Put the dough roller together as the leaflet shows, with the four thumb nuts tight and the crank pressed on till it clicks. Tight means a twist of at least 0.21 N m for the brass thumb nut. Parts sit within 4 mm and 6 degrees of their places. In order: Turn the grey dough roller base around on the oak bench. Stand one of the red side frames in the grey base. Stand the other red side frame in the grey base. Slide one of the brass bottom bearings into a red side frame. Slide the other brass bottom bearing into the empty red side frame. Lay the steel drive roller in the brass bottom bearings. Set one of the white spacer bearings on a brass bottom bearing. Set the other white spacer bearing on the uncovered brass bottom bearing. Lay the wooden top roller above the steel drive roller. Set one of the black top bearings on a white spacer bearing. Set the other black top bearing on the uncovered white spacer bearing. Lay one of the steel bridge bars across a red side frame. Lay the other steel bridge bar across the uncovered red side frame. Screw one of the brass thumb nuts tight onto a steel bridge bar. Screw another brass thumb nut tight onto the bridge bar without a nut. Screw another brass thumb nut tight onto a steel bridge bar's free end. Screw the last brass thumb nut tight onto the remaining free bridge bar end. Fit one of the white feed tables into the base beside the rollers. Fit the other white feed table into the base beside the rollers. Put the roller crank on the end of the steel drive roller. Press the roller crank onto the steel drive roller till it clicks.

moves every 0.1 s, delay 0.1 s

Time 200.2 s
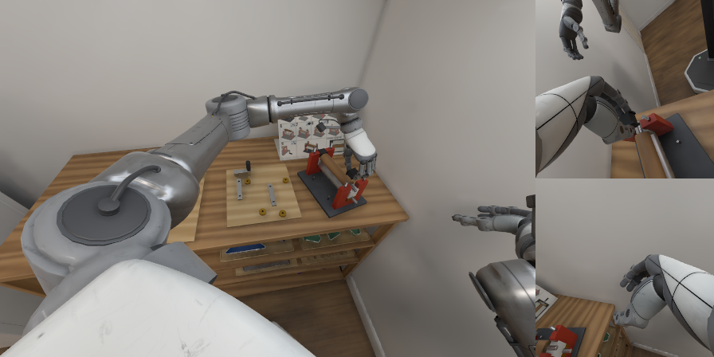C547 R613596306488571570599501516050t513518634i525584635m506584636r489584632e617621206 L572622365515599507454501589024t515469634i524430636m506428635r489435631e471567360 E536547

L508522500501506500500t502477493e524510492
L501520500t502477493
L498511500t502481494i499514496m500507497r500499501
Lt501484495i499512496
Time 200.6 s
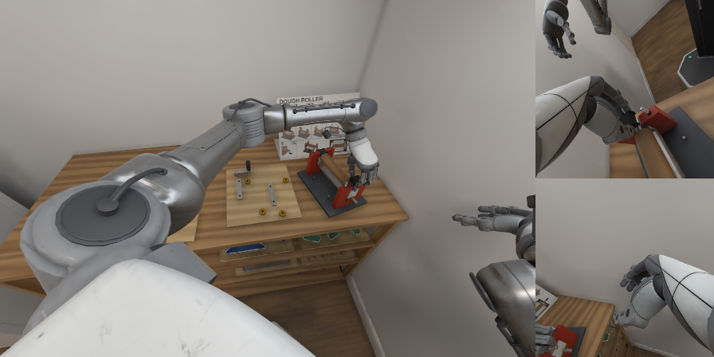C547 R613596306488570570599501516050t513518634i525584635m506584636r489584632e617620206 L576630366515599506462500592024t515469634i524430636m506428635r489435631e481570357 E536547

L499499499t501484495
Lt501484496m500506498
Lt501483495i499511497
L499500499500499498500t501483495
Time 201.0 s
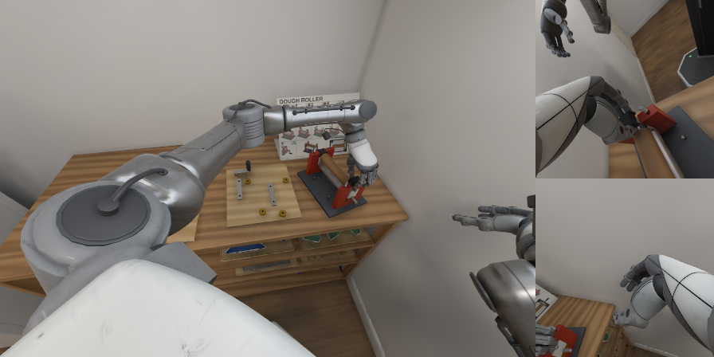C547 R613596306488570570599501516050t513518634i525584635m506584636r489584632e617621207 L576631366515599507461500592024t515470634i525430635m507429635r489435631e481571357 E536547

L498500499500498496500t501482495r500499500
L497501499500497495500t502482495i498512496
L497501499500497496500t502482495m499507497
L498502500t502481494i498513496
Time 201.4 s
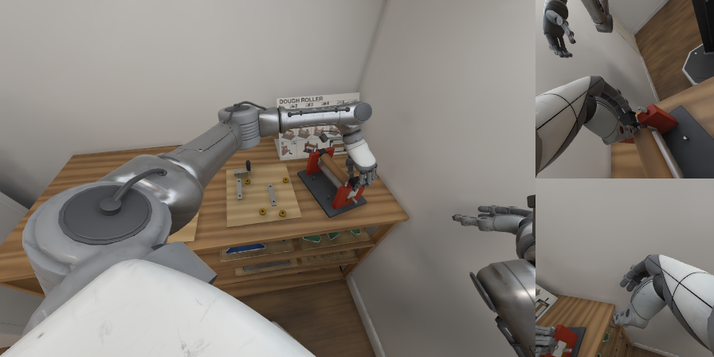C547 R613596306488570570599501516050t513518634i525584635m506584636r489584632e617620206 L576631366520598507459502591024t515470634i525430635m507429635r489435631e478572358 E536547

L499503499t502481494
L500504499500500499500t502480494
L500504499t502480494
L499504499t502480494i498514496
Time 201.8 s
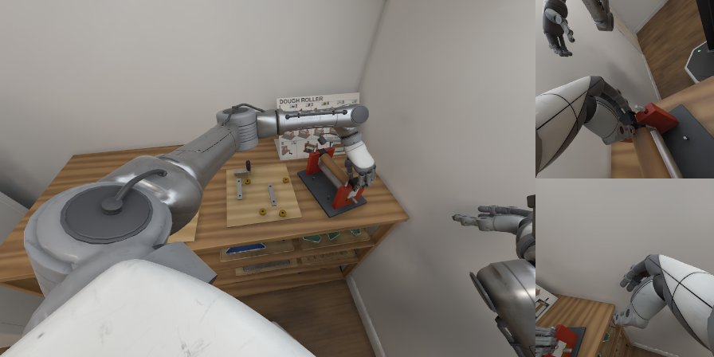C547 R613596306488570570599501516050t513518634i525584635m506584636r489584632e617620206 L576633366522597507458503591024t515470634i525430635m506429635r489435631e476574358 E536547

L499503499t502479494
L499502499t502479493m500507497
Lt502478493i498515495m500508497
Lt502477493
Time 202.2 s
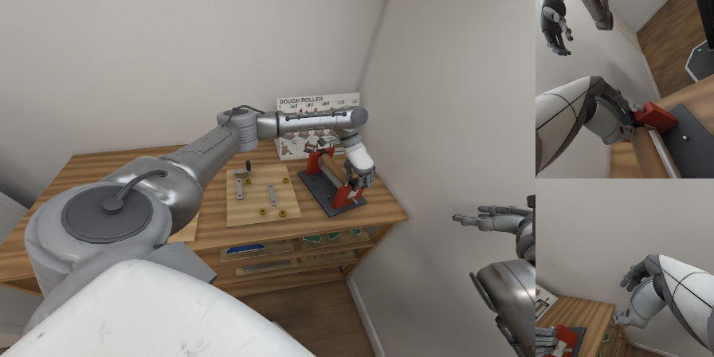C547 R614596307488570570599501516050t513518634i525584635m506584636r489584632e617621207 L576634366522597507458503591024t515469634i525430636m506429635r489435631e476575357 E536547

Lt502477493
Lt502477493
Lt501487497i499509498m500504499
L499502499t500499500i500501500m500501500r500500501
Lt500501500i500499500m500499500r500499500
hold
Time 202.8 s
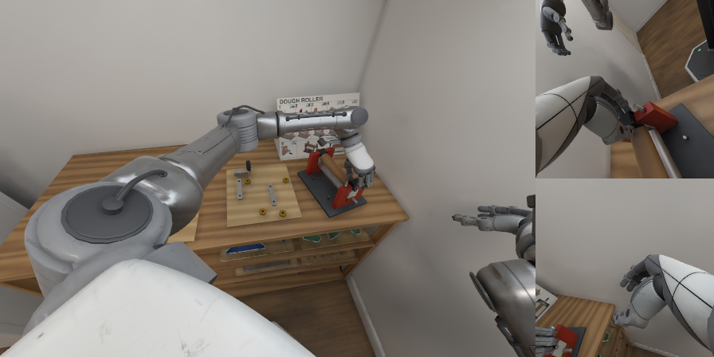C547 R614596307488570570599501516050t513518634i525584635m506584636r489584632e617621207 L576634366522597508458502591025t515470634i525429636m507428636r489434632e477575357 E536547

Lt500501500i500499500m500499500r500498500
Lt500502500r500498500
L498498499t499505500i500496499m500496499r500495500
L498490499t499508500i500494499m500495499r500491500
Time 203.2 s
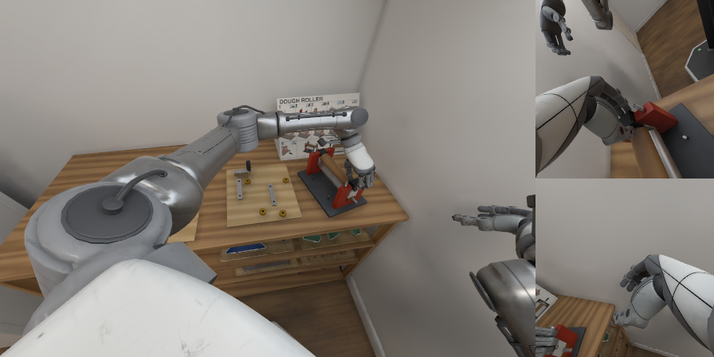C547 R614596307488570570599501516050t513518634i525584635m506584636r489584632e617621207 L576634366522597508458502591027t515471634i525427636m507426636r489433631e477575357 E536547

L499479499i500495500r500490500
L499469499t500502500i500498500m500499500r500494500
L499471498t500499500
L499483499
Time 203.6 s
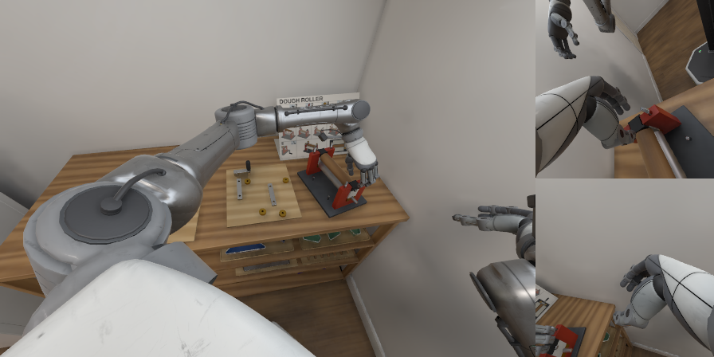C547 R613596306488570570599501516050t513518634i525584635m506584636r489584632e617620206 L576627366522597507458503591040t514478634i525422635m507422635r489422631e475571358 E536547

hold
hold
L499500499
Li500499501
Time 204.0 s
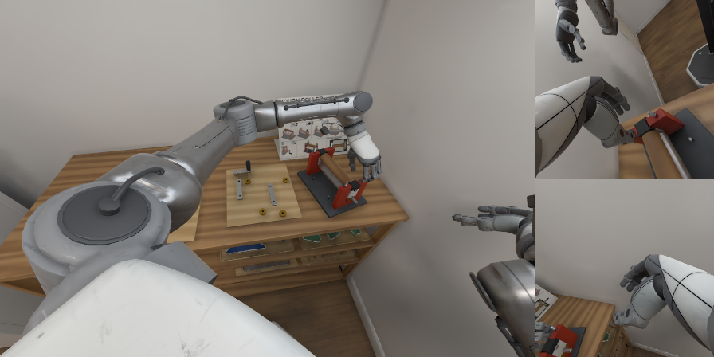C547 R614596307488570570599501516050t513518634i525584635m506584636r489584632e617620207 L576623366522597507458503591038t514476634i525422635m507422635r489422631e475570359 E536547

Lt499507501i499491502m499510495r500504498
Lt497518502i496479502m499525478r499520487
Lt496528500i495472499m500527461r500533466
Lt496526498i494477497m500517457r501527449
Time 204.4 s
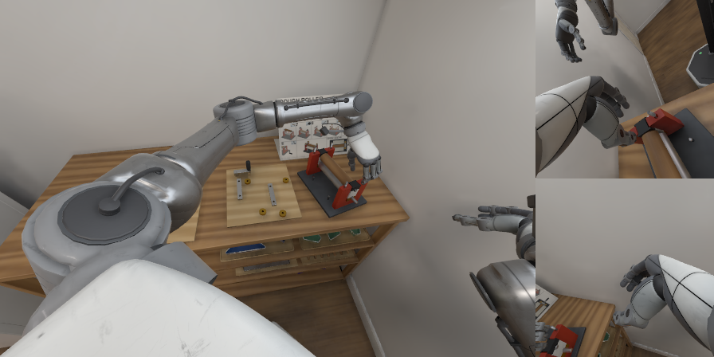C547 R614596306488570570599501516050t513518634i525584635m506584636r489584632e617621207 L576623366522597507458503591049t512489636i523406638m506442619r488438622e475570359 E536547

Lm501506474r501511462
Li497496498r501500479
Lm500500494r500499492
hold
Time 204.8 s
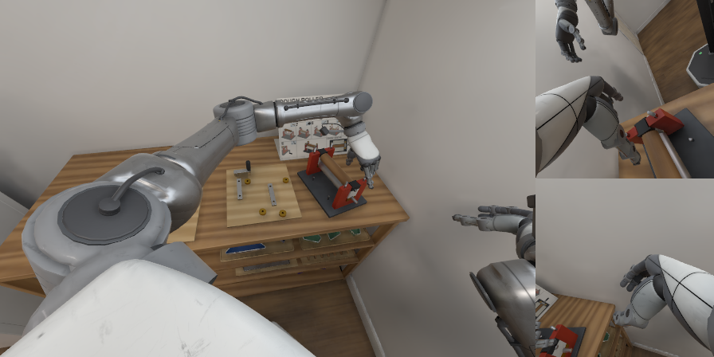C547 R614596306488570570599501516050t513518634i525584635m506584636r489584632e617620206 L576623366522597507458503591072t509510633i517389635m506453585r489457576e475570359 E536547

L492500500500497500500t501495501i499501500e495497502
L479501503500491501500t501491501i499504500
L464503506499484503500t502489500i500506499
L452505508498478503500t502490500i500505499
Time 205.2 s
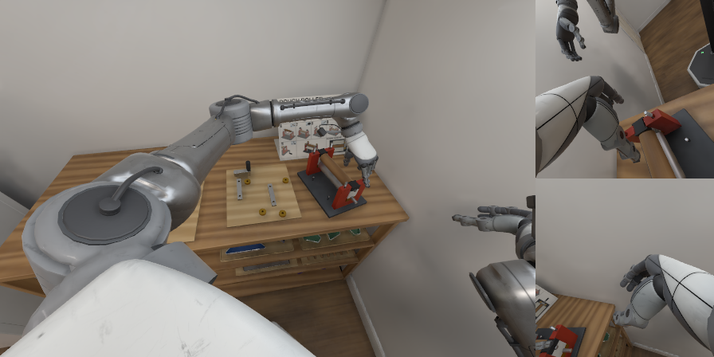C547 R613597306488570570599501516050t513518634i525584635m506584636r489584632e617621206 L572624366520598508453502588064t509505634i516397637m506453580r489456572e470569360 E536547

L446507509497475504500t502490498i500504498
L446508509497474504500t502490495i500505499
L450509508496473504500t502490492i500507496e445493496
L452510508496472503500t502491490i500509492e449490494
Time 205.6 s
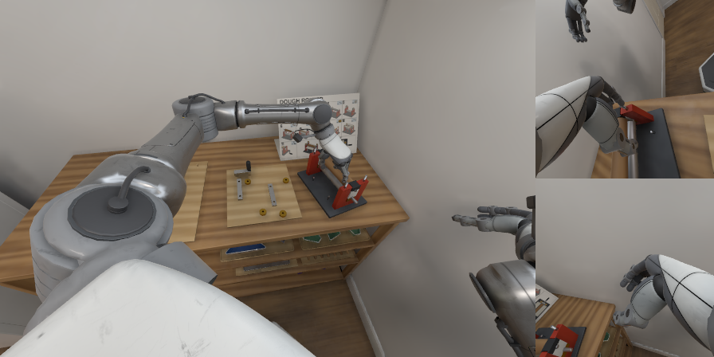C547 R614596306488570570599501516050t513518634i525584635m506584636r489584632e618621206 L552627370512599511426501567046t512491632i516404635m506453580r489456572e446568361 E536547

L454511508496472503500t502491493i500509490e452492491
L454512508496473503500t502490497i500509492
L455515508496475502500i500509496
L458519507496477501500i501504499
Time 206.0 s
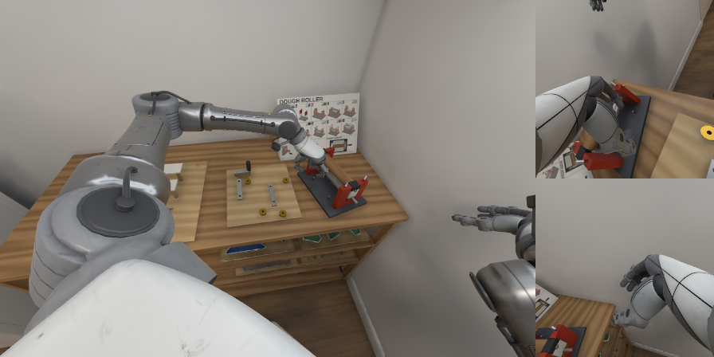C547 R614596307488570570599501516050t513518634i525584635m506584636r489584632e617621206 L533632374504600508406501533027t515478622i516417625m506453580r489456572e425564357 E536547

L461525506496479501500i500504500
L463531506497483501500t499502501i500501500
L465536506498485501500t499504502i501505499r500500499
L467538506498487500500t500500499i500501500
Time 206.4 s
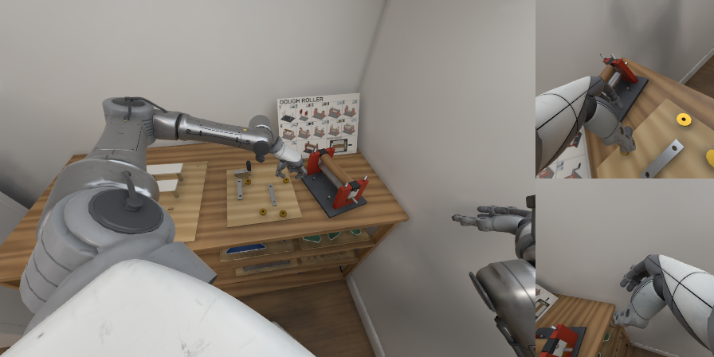C547 R614596307488570570599501516050t513518634i525584635m506584636r489584632e618621206 L516642377500600503400500504021t515475623i517423624m506453580r489456572e411566351 E536547

L469537505498488500500t500496499i500501500
L474530504499490500500t501489497i501506498m500500498r500500498
L482521502499493501500t500497500i500501500m501500500r500500501
L492510500i500500501m500500501r500500501
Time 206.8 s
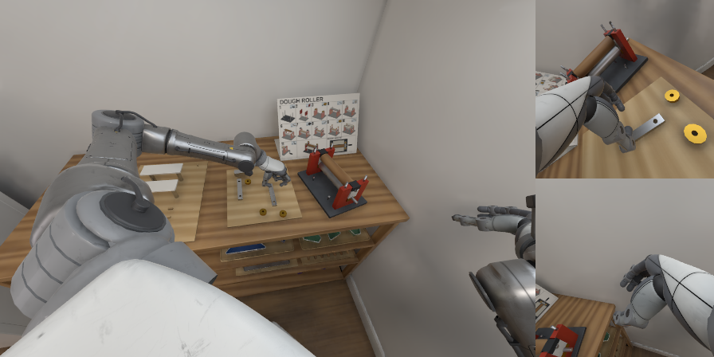C547 R614596307488571570599501516050t513518634i525584635m506584636r489584632e618621206 L504657379500600500401500487016t516472622i518426623m506453579r489456570e404571346 E536547

hold
hold
L500498499
hold
